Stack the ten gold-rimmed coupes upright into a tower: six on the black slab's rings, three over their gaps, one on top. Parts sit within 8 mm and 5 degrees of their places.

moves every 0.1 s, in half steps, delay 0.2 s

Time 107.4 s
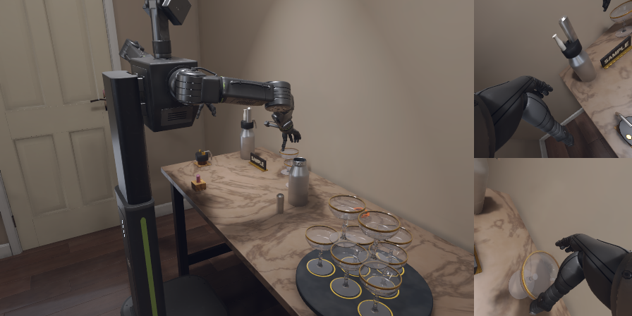C521 R558635644504600506552493585080t513479598i518598600m504600600r489600596l477597578e533559555 L457609703500600500413500452081t513510603i518411604m503410605r489410602l476412586e374525683

R499528496
R497518496
R498508498
hold
hold
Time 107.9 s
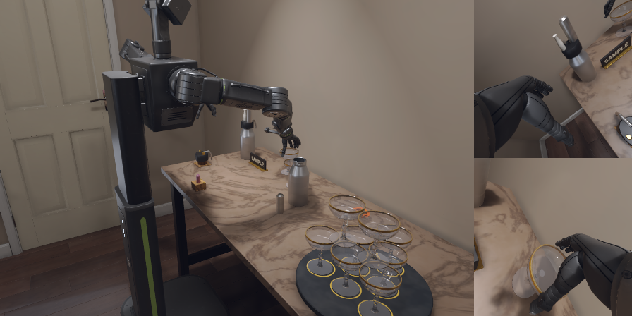C521 R558641644504600506552493585080t513479598i518598600m504600600r489600596l477597578e532563556 L457609703500600500413500452081t513510603i518411604m503410605r489410602l476412586e374525683

hold
Rt493500500i500497502m500497503r500497503
Rt494506503i500494503m500491502r500491503
Rt494512505i501491504m499491502r499491503
Rt497510504i502491504m499491502r498491503
Rt500516504i501491503m499493502r498491502
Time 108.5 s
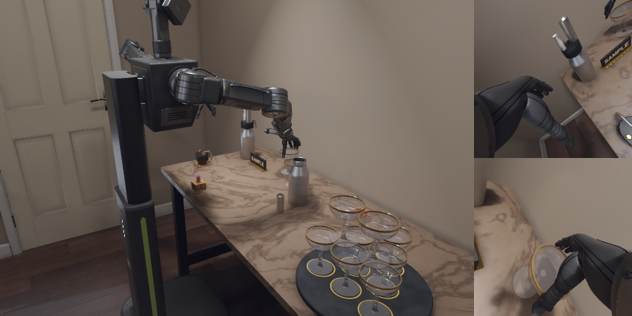C521 R558641644504600506552493585080t507482599i518594602m504594602r489594599l477597578e532563557 L457609703500600500413500452081t513510603i518411604m503410605r489410602l476412586e374525683

Rt502522505i502491503m500493502r499491502
Ri501491503m499491501r500491501
Rt501518504i501490503r500491501
Rt500518504i500494502r500491501
Rr500491501
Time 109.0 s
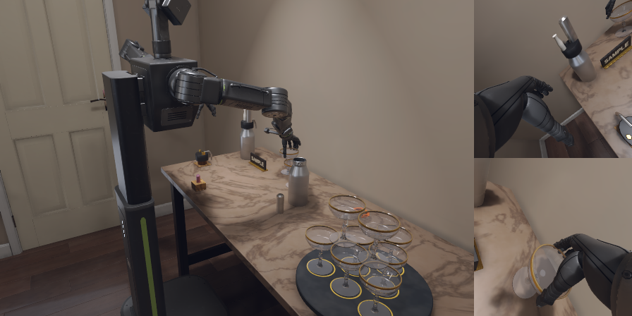C521 R559641644504600507552492585080t506488602i520591604m503588603r487583601l476597579e532563556 L457609703500600500413500452081t513510603i518411604m503410605r489410602l476412586e374525683

Rt499520504m500493500r500491501
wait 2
R497486496
R499464494
R500430490e518446485
R501400482500504500500e524428474
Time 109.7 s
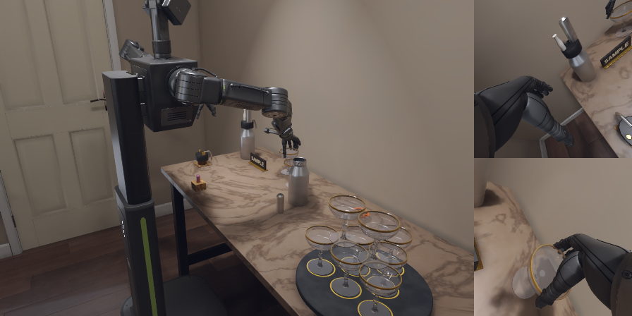C521 R558640644504600506552492585080t506488602i520590604m503587603r487582601l476597579e532562556 L457609703500600500413500452081t513510603i518411604m503410605r489410602l476412586e374525683

R503380467500508500500
R507374452500512500500
R512378433500516500500
R516388417498520502500
R519402402498524502500e512438407
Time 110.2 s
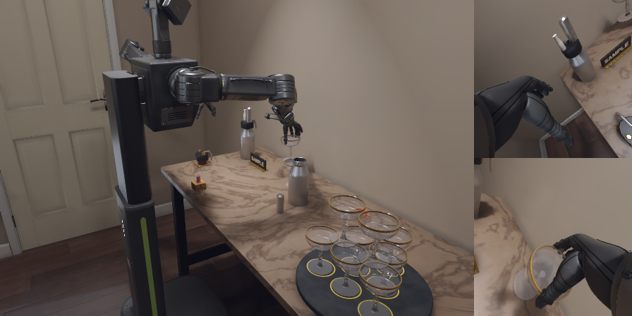C521 R560618639505600506556492582080t506487602i520590604m503587603r487582601l476597579e538546545 L457609703500600500413500452081t513510603i518411604m503410605r489410602l476412586e374524683

R522416391500528502500e506444404
R522430381500530500500e499450401
R523438375500532500500
R525446371498534500500
R527452369498534500500
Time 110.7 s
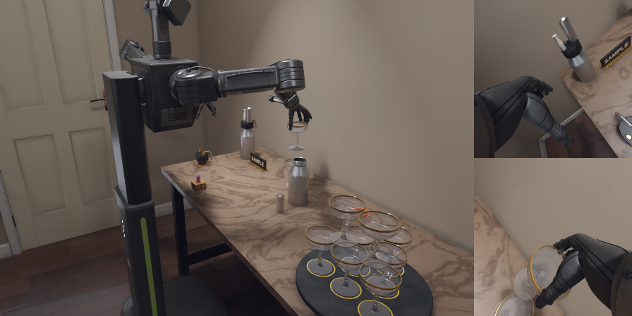C521 R564599617506600506571492570080t506487602i520590604m503587603r487582601l476597579e539534523 L457609703500600500412500452081t513510603i518411604m503410605r489410602l476412586e374525683

R527458369498534500500
R526462367500534500500e468488398
R526468365500534502500
R526470365498536502500
R524472365498536500500
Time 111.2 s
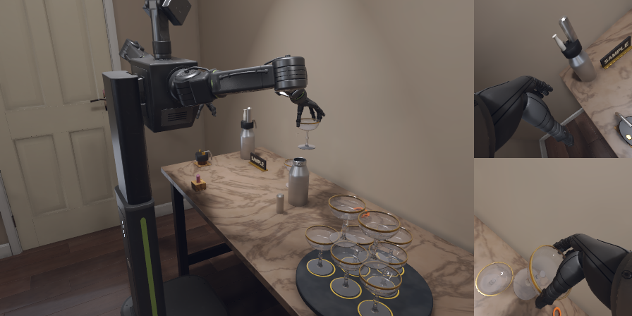C521 R570589589507600504587492549080t506487602i520590604m503587603r487582601l476597579e534531499 L457609703500600500412500452081t513510603i518411604m503410605r489410602l476412586e374525683

R524474365498536500500
R524474363500534500500e447516415
R524476363500534500500
R524476363498536500500
R524478363498536500500
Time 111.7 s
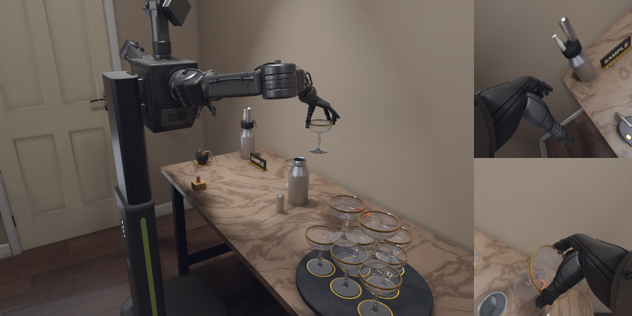C521 R576584560507600503596492525080t506487602i520590604m503587603r487582601l476597579e523534479 L457609702500600500413500452081t513510603i518411604m503410605r489410602l476412586e374525683

R524478363498536500500
R524478363500536500500
R522478363498536500500
R522478363498536500500
R521478361498536500500
